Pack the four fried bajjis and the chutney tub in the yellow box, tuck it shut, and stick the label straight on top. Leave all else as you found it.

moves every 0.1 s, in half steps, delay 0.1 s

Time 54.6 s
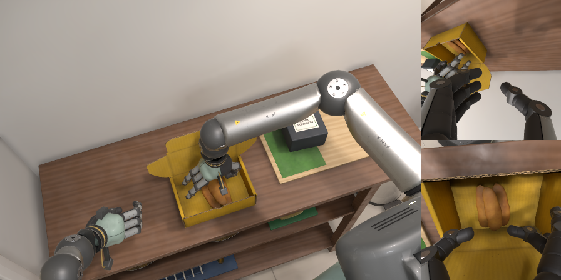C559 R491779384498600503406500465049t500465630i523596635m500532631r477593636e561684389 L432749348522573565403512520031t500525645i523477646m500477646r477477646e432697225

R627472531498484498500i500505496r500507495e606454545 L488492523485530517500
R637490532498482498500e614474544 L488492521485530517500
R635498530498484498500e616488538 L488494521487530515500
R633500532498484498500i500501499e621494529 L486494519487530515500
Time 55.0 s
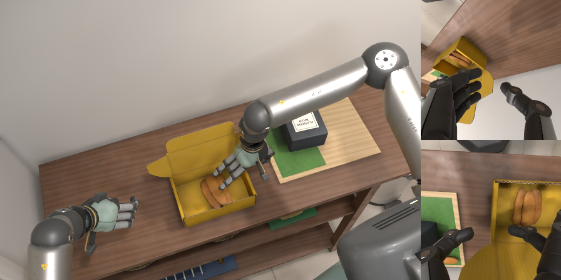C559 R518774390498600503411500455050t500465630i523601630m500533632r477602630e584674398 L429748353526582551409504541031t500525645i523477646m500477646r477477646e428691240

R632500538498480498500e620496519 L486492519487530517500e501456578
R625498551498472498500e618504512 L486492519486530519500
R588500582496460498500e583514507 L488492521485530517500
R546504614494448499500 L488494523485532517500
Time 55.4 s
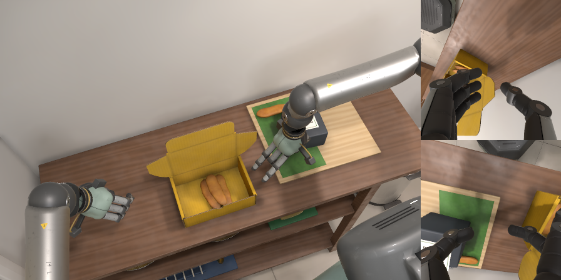C559 R545774400499600500421499439049t500466630i523601631m500533632r477602630e611673402 L425747357526589536421498561031t500525645i523477646m500477646r477477646e428682256

R497504627494444501500 L484494524485532517500
R463504626494444503500 L484496522485532517500e530456586
R450504619494444503500 L486496519487530517500e535454581
R452502613496446502500 L487492517489528517500e537460577
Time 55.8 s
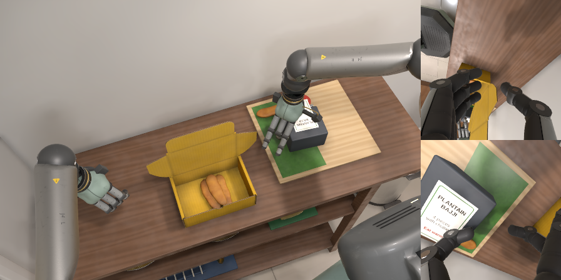C559 R543776428498600494452494413049t500466630i523601631m500533632r477602629e611675403 L422746362521595521438497578031t500525645i523477646m500477646r477477646e433673274

R457502602496452504500 L489492515487528515500e539472581
R462502592496458504500 L489494515487528515500
R468502573498466502500 L489496517489526515500
R477500552500474502500e397566471 L491496515489524515500
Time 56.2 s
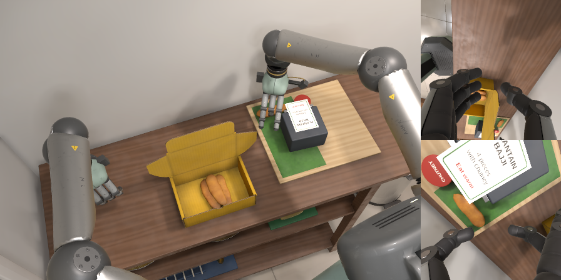C559 R534776449499599489484489402049t500466630i523601631m500533632r477602629e586681401 L419745366513599509456498590031t500525645i523477646m500477646r477477646e441666289

R487496529502486502500e430560478 L497496508493518511500
R495496509502494502500e463538487 L502496502
hold
hold
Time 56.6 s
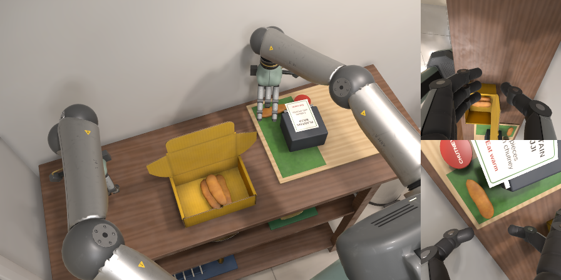C559 R530776456499599488494488401049t500466630i523601631m500533632r477602629e571690397 L417745368508600503466499594031t500525645i523477646m500477646r477477646e446664297

hold
hold
hold
R505502493
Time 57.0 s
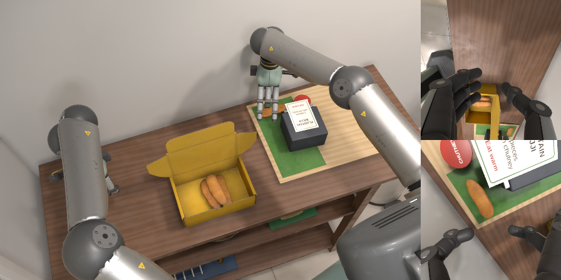C559 R530776455499599489494489401049t500466630i523601631m500533632r477602629e571690396 L417745368508600503466499594031t500525645i523477646m500477646r477477646e446665297

hold
hold
L502498498
hold
R506504495500498500500
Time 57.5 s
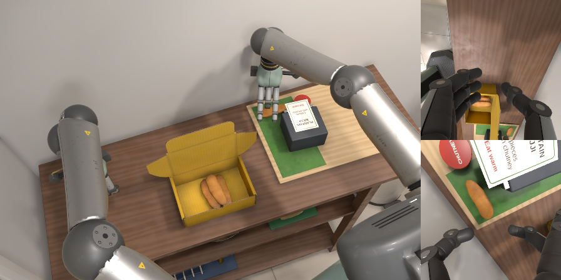C559 R531777455499599489494489401049t500466630i523601631m500533632r477602629e572690397 L417745368508600504466499594031t500525645i523477646m500477646r477477646e446665297

R506522497500488500500e484530495
R506544497500480500500e473556490
R504572496500484500500e473576486
R503586494e488566495
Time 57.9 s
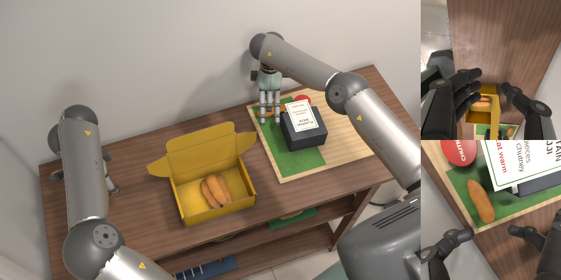C559 R531783456500599489504489401049t500466630i523601631m500533632r477602629e570695396 L417745368508600504466499594031t500525645i523477646m500477646r477477646e446665297

R505574493e494552499
R506542495502500502500e483554489
R504514496e483542485
hold
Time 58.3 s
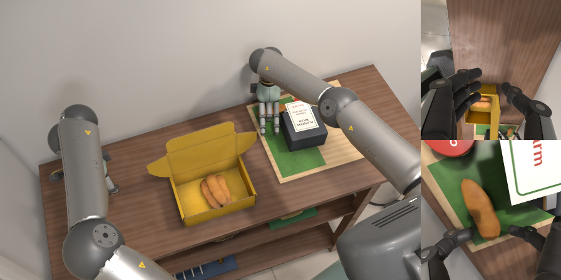C559 R531797455500599489505489401049t500466630i523601631m500533632r477602629e567707395 L417745368508600503466499594031t500525645i523477646m500477646r477477646e446665297

hold
R506498495
hold
hold
R505496491
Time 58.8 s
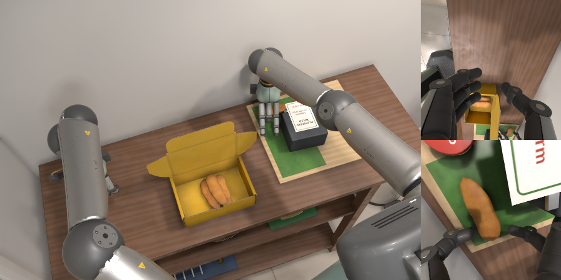C559 R531797455500599489505489401049t500466630i523601631m500533632r477602629e566709394 L417745368508600504466499594031t500525645i523477646m500477646r477477646e446665297

hold
hold
hold
R505474493
